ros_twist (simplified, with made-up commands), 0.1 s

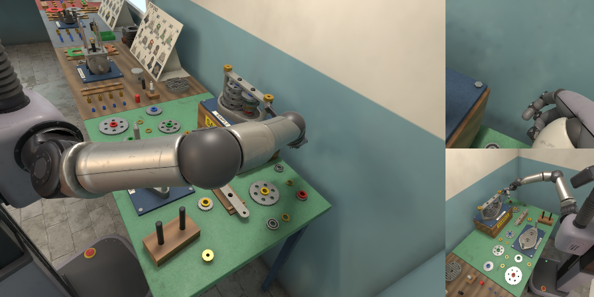R 599 -344 146, 18 42 -89, 91 -42 -2, 31, tips 13 9 92, 13 69 92, 5 37 63, -8 34 56. Base. Camera -6 -555 636, 60 44 -67, 66 -75 10

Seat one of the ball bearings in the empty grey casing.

twist: {linear: {x: 0.060, y: -0.013, z: -0.195}, angular: {x: 0.00, y: 0.00, z: 0.00}}
gripper: {position: 0.029}
thumb: {thumb_x: -0.010, thumb_y: -0.029, thumb_z: -0.005}
index: {index_x: 0.000, index_y: 0.019, index_z: 0.001}
middle: {middle_x: 0.000, middle_y: 0.000, middle_z: 0.000}
ring: {ring_x: 0.000, ring_y: 0.000, ring_z: 0.000}
cmd_vel: {linear: {x: 0.000, y: 0.000}, angular: {z: 0.00}}
